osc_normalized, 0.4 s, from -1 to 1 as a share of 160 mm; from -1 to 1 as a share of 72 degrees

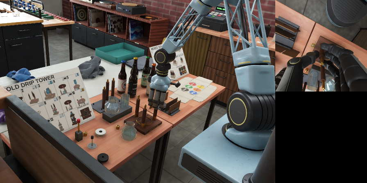R 553 -136 124, 0 1 -100, -45 89 0, 14, tips 0 -17 175, 30 7 175, 0 20 178, -30 6 175. Base. Camera -95 791 772, 58 -67 -46, -72 -69 10

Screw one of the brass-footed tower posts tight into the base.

[0.003, 0.001, 0.002, 0.002, 0.000, -0.662, 1.00, 0.000, -0.052, 0.023, 0.000, 0.023, 0.005, 0.000, 0.023, 0.008, 0.000, 0.023, 0.005, 0.000, 0.000, 0.000]
